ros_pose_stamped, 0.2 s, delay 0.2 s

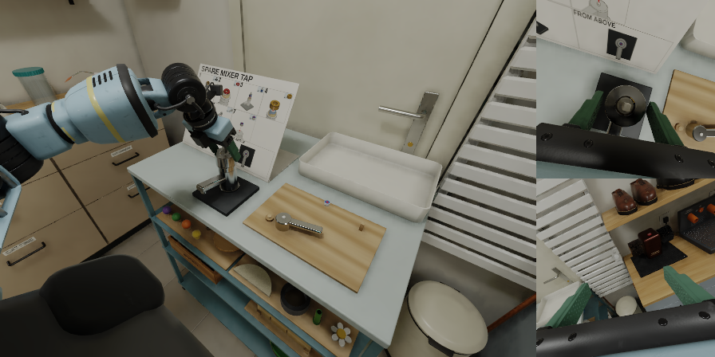R 379 -453 470, 93 -11 -35, -17 -98 -14, 110. L 554 468 134, 42 4 -91, 8 -100 -1, 66. Base. Head 37 38. Camera 196 52 463, 63 48 -61, 61 -80 0
right_pose: {position: {x: 0.3794, y: -0.4529, z: 0.4698}, orientation: {x: -0.816, y: 0.108, z: -0.568, w: 0.008}}
right_gripper: {position: 0.1100}
left_pose: {position: {x: 0.5538, y: 0.4676, z: 0.1344}, orientation: {x: -0.975, y: -0.039, z: -0.217, w: 0.012}}
left_gripper: {position: 0.0661}
base: {forward: 0.0000, left: 0.0000, turn_left: 0.000}
head: {pan: 0.650, tilt: 0.662}

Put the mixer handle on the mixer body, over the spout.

right_pose: {position: {x: 0.3795, y: -0.4528, z: 0.4697}, orientation: {x: -0.816, y: 0.108, z: -0.568, w: 0.008}}
left_pose: {position: {x: 0.5540, y: 0.4677, z: 0.1489}, orientation: {x: -0.976, y: -0.040, z: -0.213, w: 0.010}}
left_gripper: {position: 0.0721}
base: {forward: 0.0000, left: 0.0001, turn_left: 0.000}
